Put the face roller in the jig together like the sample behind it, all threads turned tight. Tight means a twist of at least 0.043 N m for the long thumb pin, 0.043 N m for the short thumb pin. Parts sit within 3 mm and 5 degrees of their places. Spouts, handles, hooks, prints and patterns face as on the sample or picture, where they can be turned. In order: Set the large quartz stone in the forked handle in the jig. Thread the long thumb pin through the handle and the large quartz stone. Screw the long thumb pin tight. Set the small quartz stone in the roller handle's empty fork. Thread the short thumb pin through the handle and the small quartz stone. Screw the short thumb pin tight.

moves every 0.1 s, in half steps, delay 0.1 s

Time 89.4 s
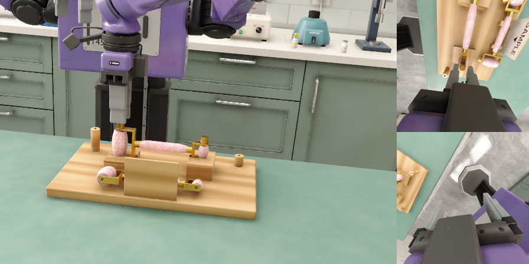C521 R431550542500600500433500574094e351499565 L468586474500600500490500401021e530518530

hold
hold
hold
L499500502500500500487
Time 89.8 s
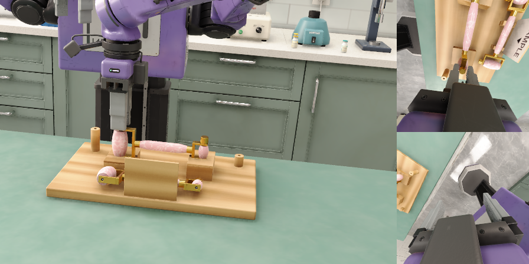C521 R431550542500600500433500574094e351499565 L469587475500600500490500401021e530519530

L499498502500502500500
L499498502500512500500
L500498500500524500500
L500500500500540500500
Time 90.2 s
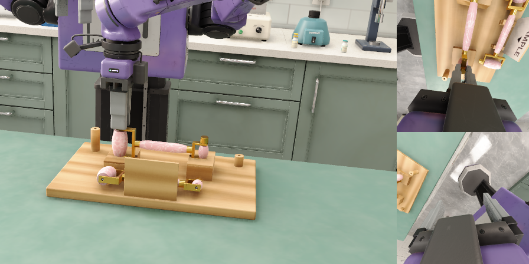C521 R431550542500600500433500574094e351499565 L469587475500600500484500401013e530519530

L500500500500554500495
L500500500500564500500
L500500500502568501500
L500500500502568501500
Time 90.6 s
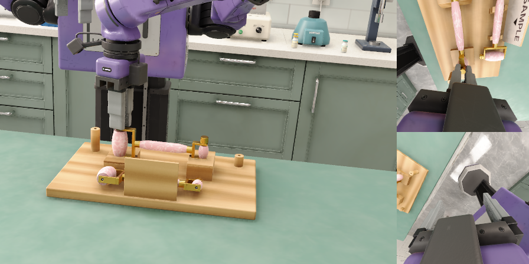C521 R431550542500600500433500574094e351499565 L469587475500600500452500412013e530519530

L500500500500564500500
L500500500500546500500
hold
hold
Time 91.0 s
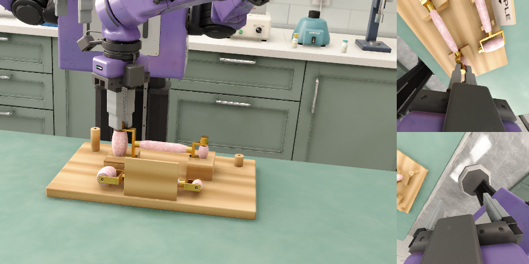C521 R431550542500600500433500574094e351499565 L469587475500600500429500430013e530519530

hold
hold
L500500500500500500517
hold
hold
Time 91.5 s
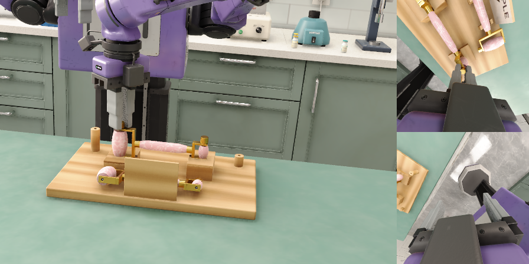C521 R431550542500600500433500574094e351499565 L469587475500600500428500430030e530519530

hold
L500492500
L500480500
L500454500
L500424500
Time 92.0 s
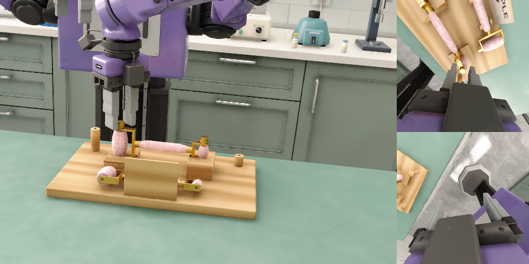C521 R431550542500600500433500574094e351499565 L469585475500600501428500430030e530518530

L499406502
L499404502
L499422502
L500444500
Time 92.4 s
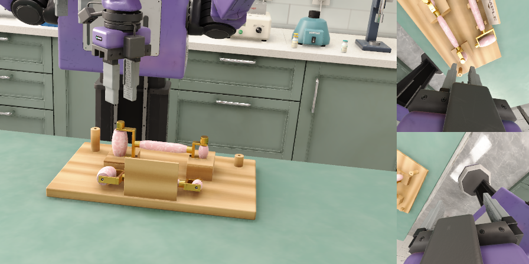C521 R431550542500600500433500574094e351499565 L468570475500600500428500430030e528512533

L501466498
hold
hold
hold
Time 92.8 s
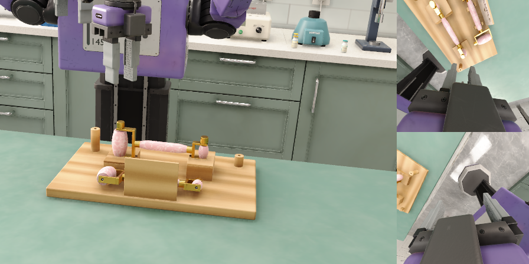C521 R431550542500600500433500574094e351499565 L468564475500600500428500430030e528510534

hold
hold
hold
hold
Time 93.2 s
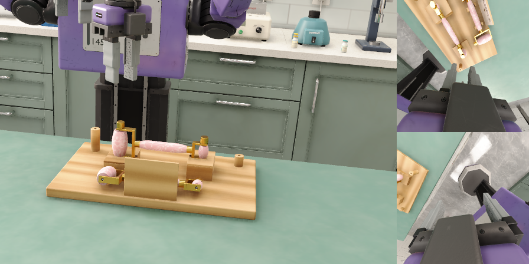C521 R431550542500600500433500574094e351499565 L468564475500600500428500430030e528510534

hold
hold
hold
hold
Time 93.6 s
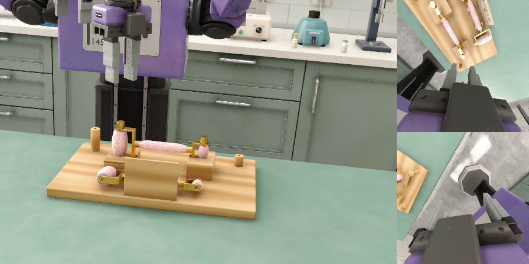C521 R431550542500600500433500574094e351499565 L468564475500600501428500430030e528510534

done
